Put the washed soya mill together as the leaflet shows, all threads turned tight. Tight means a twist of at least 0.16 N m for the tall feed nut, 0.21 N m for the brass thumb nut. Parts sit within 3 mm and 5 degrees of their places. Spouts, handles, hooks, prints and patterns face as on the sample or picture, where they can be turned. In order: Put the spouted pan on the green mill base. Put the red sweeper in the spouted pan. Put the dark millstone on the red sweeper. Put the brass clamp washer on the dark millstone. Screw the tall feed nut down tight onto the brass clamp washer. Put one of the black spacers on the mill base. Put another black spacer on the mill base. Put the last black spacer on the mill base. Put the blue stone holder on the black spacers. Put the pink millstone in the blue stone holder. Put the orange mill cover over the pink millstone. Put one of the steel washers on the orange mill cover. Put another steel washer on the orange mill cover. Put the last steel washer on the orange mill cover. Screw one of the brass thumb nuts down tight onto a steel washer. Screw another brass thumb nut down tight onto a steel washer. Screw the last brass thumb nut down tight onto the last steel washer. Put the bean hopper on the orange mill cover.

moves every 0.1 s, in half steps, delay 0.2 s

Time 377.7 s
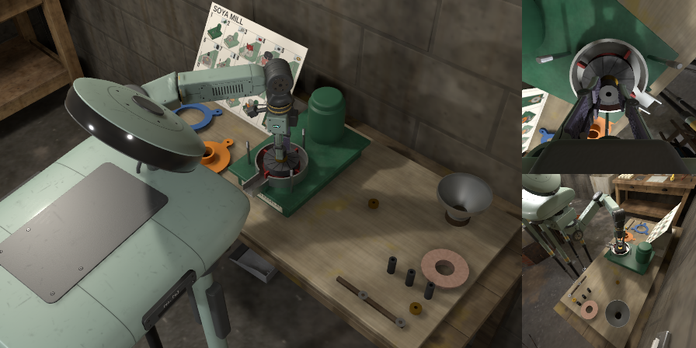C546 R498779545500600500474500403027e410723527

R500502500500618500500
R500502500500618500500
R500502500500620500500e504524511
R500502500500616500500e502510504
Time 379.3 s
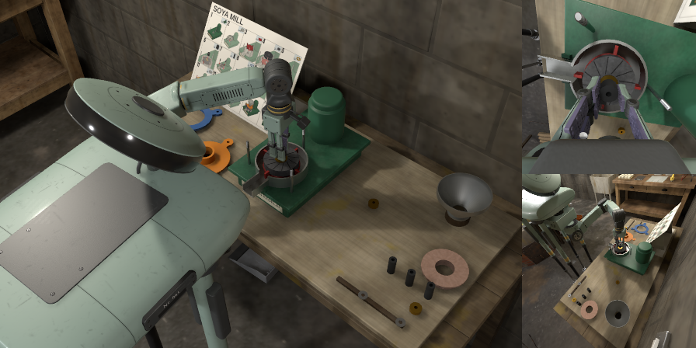C546 R498779545500600500562500579027e410737533

R497502500500618500500e498498499
R497502500500618500500e498498499
R497502500500616500500e502504501
R497502500500616500500e500502500
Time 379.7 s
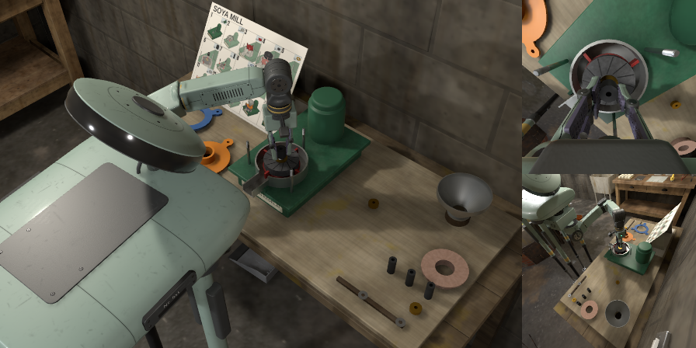C546 R498779545500600500600500503027e410737533

R497502500500618500500
R497502500500616500500e502510504
R499502502500608500500e500500500
R499502502500566500500
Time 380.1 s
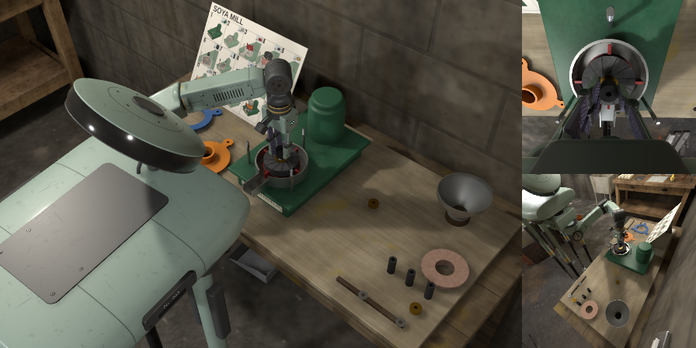C546 R498779545500600500565500424027e411739534

R499502502500522500500
hold
R499502502500500500500
R499502502500492500510
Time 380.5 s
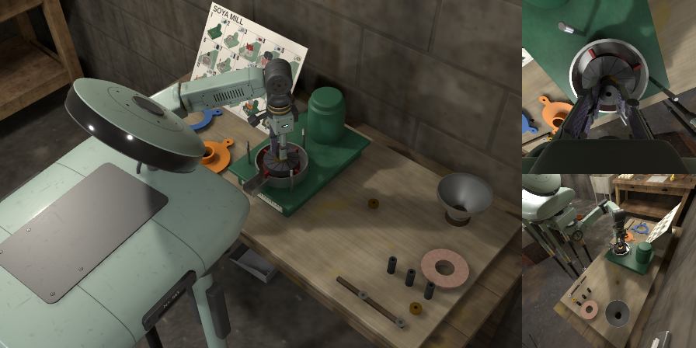C546 R498779545500600500529500404027e411739534

R499502502500450500508
R500502500500404500500
R500498500500386500500e493454479
R500498500500384500500
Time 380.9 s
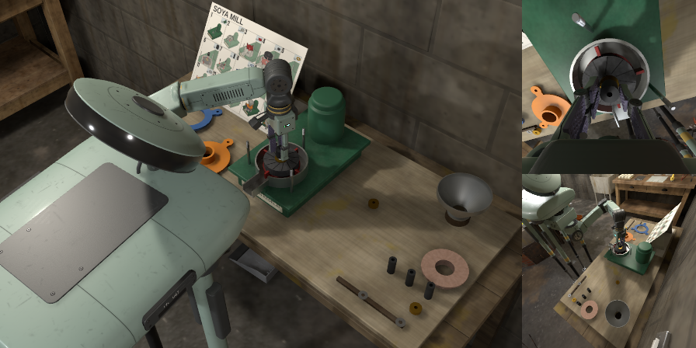C546 R498779545500600500553500415035e411738534

R500500500500384500500e494472485
R500500500500382500500e497482490
R500500500500380500500e498498499
R500500500500384500500e499510504
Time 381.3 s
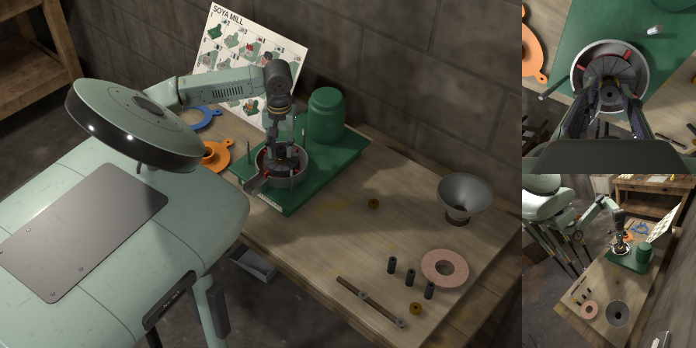C546 R498779545500600500599500488035e410729530

R500500500500380500500e500502500
R500500500500382500500e502502501
R500500500500382500500e501496498
R500500500500384500500e500500500
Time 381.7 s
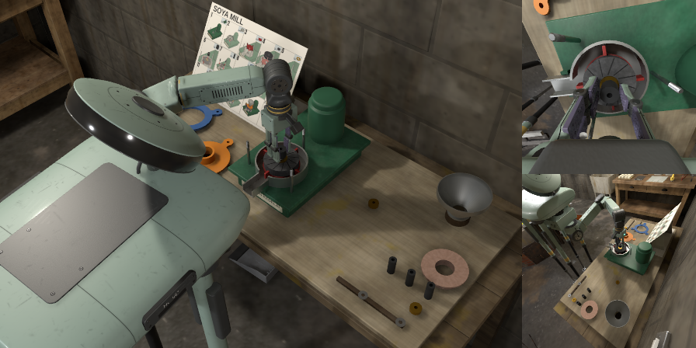C546 R498779545500600500571500570035e409729529

R500500500500382500500e502502501
R501500498500382500500e501496498
R500500500500382500500e503498500
R500500500500384500500e501496498
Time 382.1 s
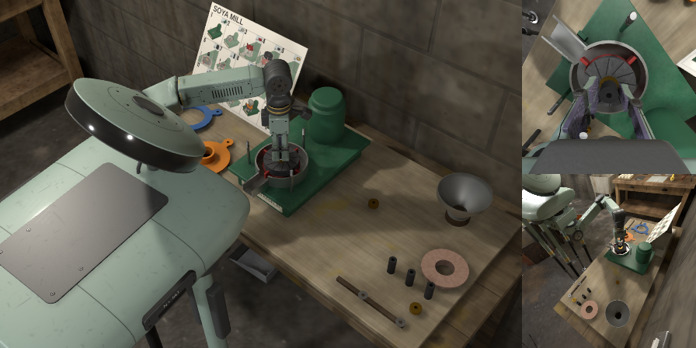C546 R498779545500600500490500599035e409729529

R500500500500384500500e502500501
R500500500500384500500e502508504
R500500500500384500500e502502501
R500500500499382502500e503502502
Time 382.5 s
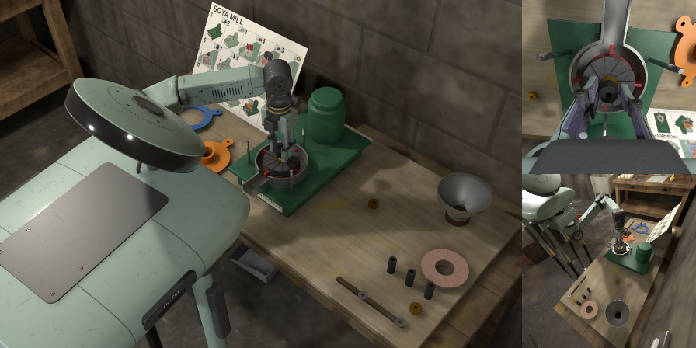C546 R498779545500600500416500554035e409728529

R500500500499382502500e501494498
R500500500500382500500e503498500
R500500500502380501500e500500500
R500500500500400500465e500506503
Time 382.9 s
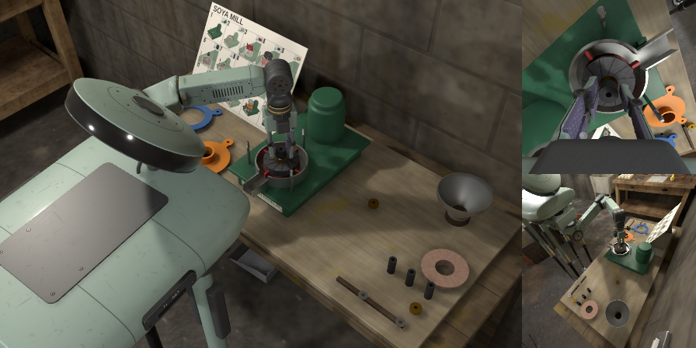C546 R498779545500600499405500468035e410729529

R500500500500482500500
R500500500500572500500
R500500500500610500500
R498500499500618500500e504532514
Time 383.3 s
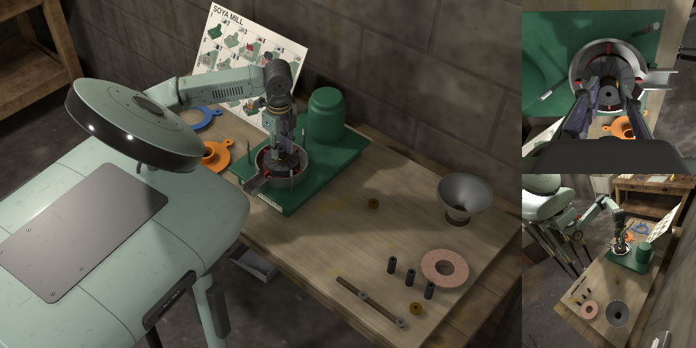C546 R498779545500600500423500436029e410730530

R498500499500620500500e504520508
R498500499500618500500e500506503
R498500499500618500500e503504502
R498500499500616500500e498492496
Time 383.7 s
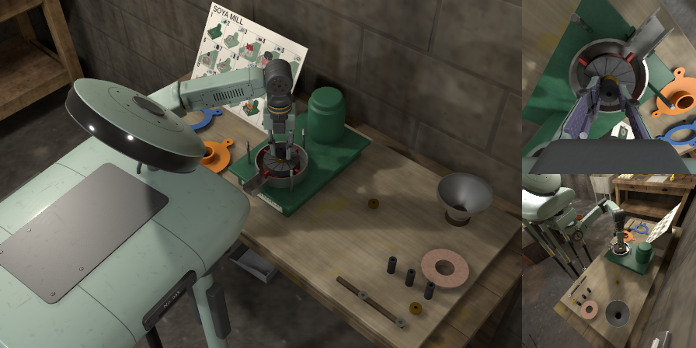C546 R498779545500600500402500519028e411737533

R498500499500620500500e497498498
R498500499500620500500e500494497
R498500499499620502500e500506503
R498502499499620502500e499504502
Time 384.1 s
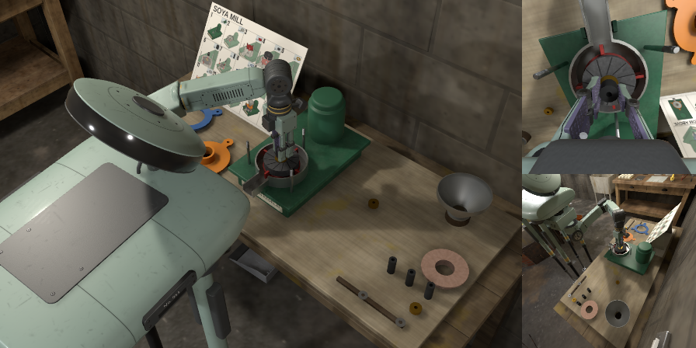C546 R498779545500600500453500588028e410737533

R497500500500618500500e500494497
R497502500500616500500e498498499
R497502500500618500500e502502501
R497502500500620500500e502504501
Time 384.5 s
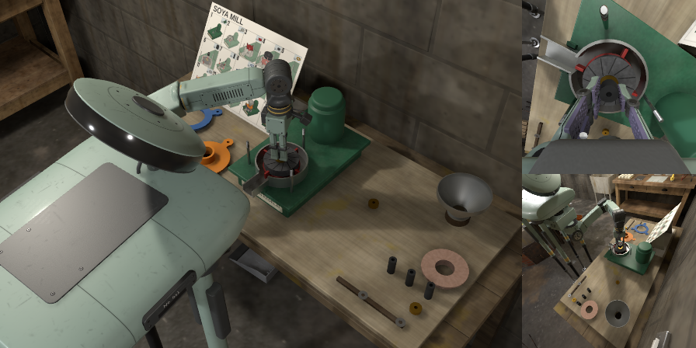C546 R498779545501600500540500592028e410737533

R497502500500620500500e500496497
R497502500500618500500e500502500
R497502500500618500500e500500500
R499502502500618500500e503504502
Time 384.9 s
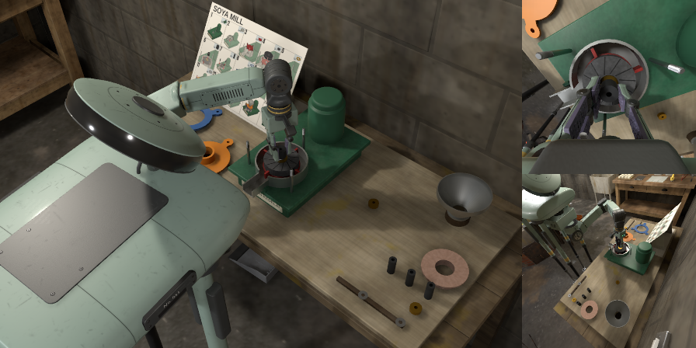C546 R498779545500600500597500526028e410737533

R499502502500618500500e497496498
R499502502500620500500
R499502502500616500500e506530512
R499502502500610500500
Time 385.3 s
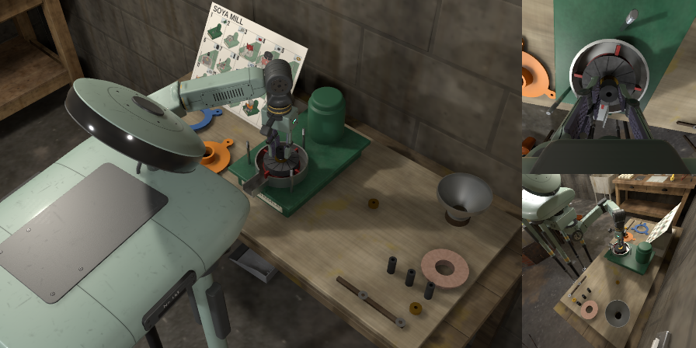C546 R498779545500600500580500440028e411737533

R500502500500568500500
hold
R500500500500504500500
hold
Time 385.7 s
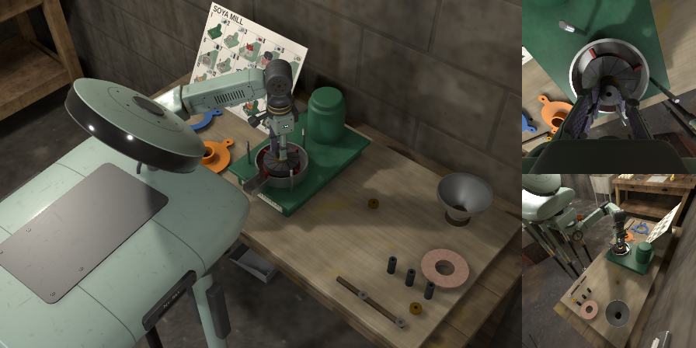C546 R498779545500600500529500404028e412743536

hold
R500500500500450500510
R500500500500400500507
R497500500500384500500e488454480
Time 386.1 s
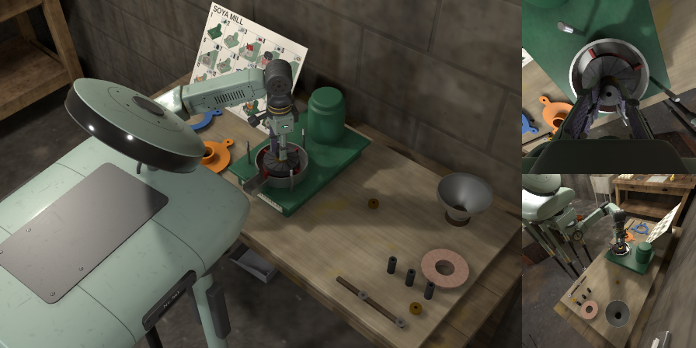C546 R498779545500600500533500406028e412743536

R499500502500382500500
R500500500500382500500
R500500500500382500500
R498500499500384500500e497476488
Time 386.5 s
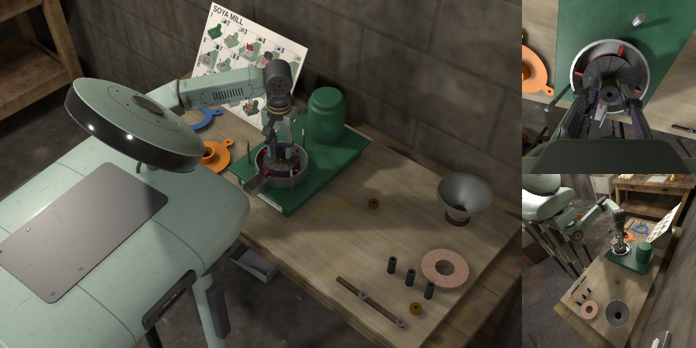C546 R498779545500600500594500466035e410734532

R500500500500384500500e498500499
R502500501500380500500e498500499
R500500500500382500500e499504502
R500500500500384500500e498498499
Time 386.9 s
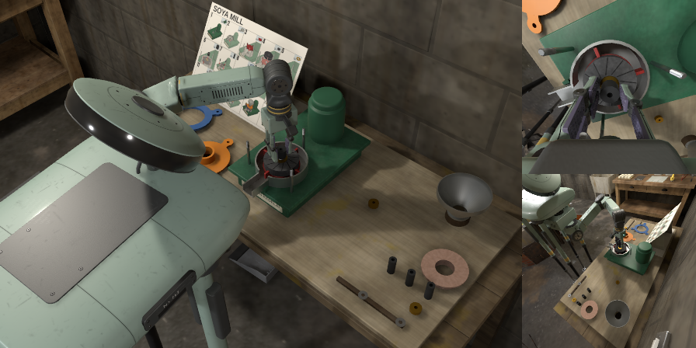C546 R498780545500600500585500552035e410729530

R500500500500382500500e500500500
R500500500500382500500e500500500
R501500498500384500500e501496498
R500500500502382501500e502500501
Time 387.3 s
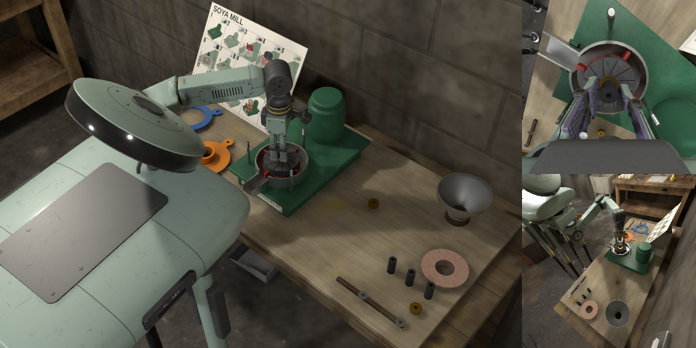C546 R498779545500600500513500599035e409729529

R500500500502384501500e501496498
R500500500500382500500e500500500
R500500500500380500500e500506503
R500500500500382500500e500500500
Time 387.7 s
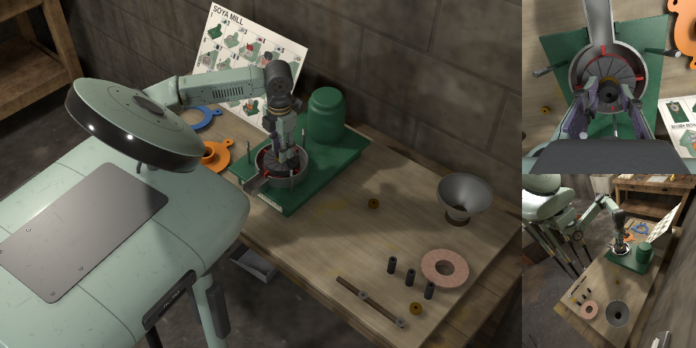C546 R498779545500600500431499572035e410728529

R500500500500384500500e500506503
R500500500500382500500e500500500
R500500500500382500500e500500500
R500500500500384500500e500500500
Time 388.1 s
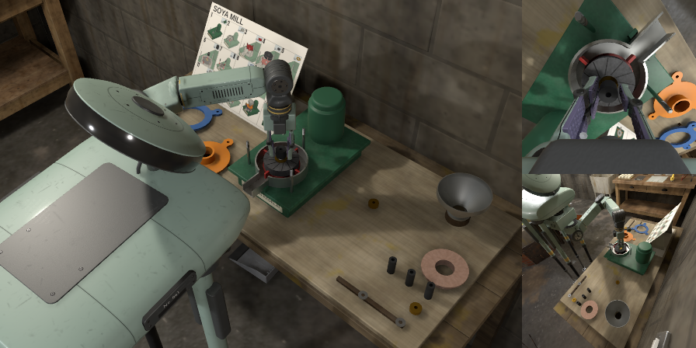C546 R498779545500600500400500490035e410729530

R500500500500398500465e502502501
R500500500500482500500
R500500500500570500500
R500500500500610500500e507550523
